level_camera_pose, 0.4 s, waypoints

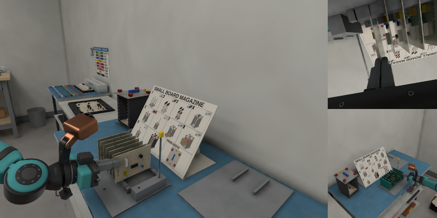R -137 351 497, 76 17 63, -64 -2 77, 1. Base. Camera 463, 1 32 95, 100 -4 0
R466588374576517563436498577001 B500500500

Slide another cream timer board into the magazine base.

R463571380579515560438519576000
